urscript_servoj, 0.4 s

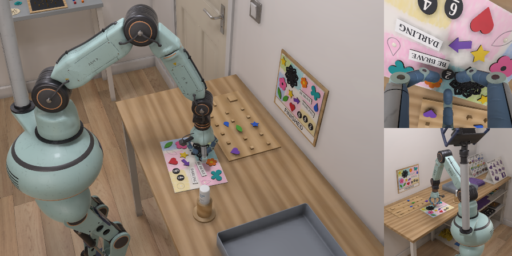R joints 36 45 104 7 26 -100, 388 -293 828, 1 0 -100, 54 84 0, 33, tips 0 -25 132, 21 12 133, -21 12 132. Torso joints 308. Base. Camera -369 -1191 1968, 47 60 -65, 78 -62 -1
servoj([0.6260, 0.7835, 1.8228, 0.1304, 0.4567, -1.7401])
rq_move(195)
set_thumb([0.000, -0.025, 0.132])
set_index([0.021, 0.012, 0.133])
set_middle([-0.021, 0.012, 0.132])
set_torso([0.308])
set_base([0.000, 0.000, 0.0000])

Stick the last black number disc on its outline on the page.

servoj([0.6253, 0.8286, 1.8108, 0.1409, 0.4230, -1.7506])
rq_move(196)
set_index([0.021, 0.013, 0.133])
